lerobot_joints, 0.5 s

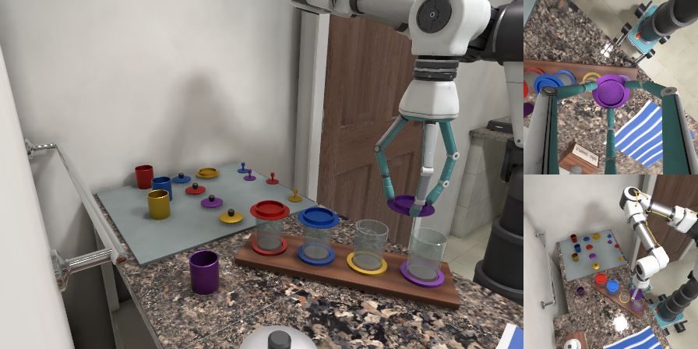R joints 109 38 -107 135 97 -76 -6, 405 -70 1062, 0 0 -100, -18 98 0, 62, tips 0 -36 199, 33 19 199, -33 19 199. Torso joints 452. Base. Camera 929 217 1310, -54 -76 -35, -81 58 1
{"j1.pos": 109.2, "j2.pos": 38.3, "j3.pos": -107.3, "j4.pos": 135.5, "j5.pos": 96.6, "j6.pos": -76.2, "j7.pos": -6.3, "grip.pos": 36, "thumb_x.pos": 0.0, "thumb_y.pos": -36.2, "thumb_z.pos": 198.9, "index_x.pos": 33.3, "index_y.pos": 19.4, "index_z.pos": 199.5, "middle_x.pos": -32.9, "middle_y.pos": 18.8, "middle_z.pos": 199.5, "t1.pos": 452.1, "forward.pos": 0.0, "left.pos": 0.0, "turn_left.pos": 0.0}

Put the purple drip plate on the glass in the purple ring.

{"j1.pos": 106.0, "j2.pos": 32.4, "j3.pos": -107.6, "j4.pos": 134.3, "j5.pos": 93.0, "j6.pos": -74.3, "j7.pos": -0.5, "grip.pos": 27, "thumb_x.pos": 0.0, "thumb_y.pos": -28.2, "thumb_z.pos": 198.3, "index_x.pos": 22.3, "index_y.pos": 12.6, "index_z.pos": 197.4, "middle_x.pos": -22.5, "middle_y.pos": 13.0, "middle_z.pos": 197.4, "t1.pos": 452.1, "forward.pos": 0.0, "left.pos": 0.0, "turn_left.pos": 0.0}
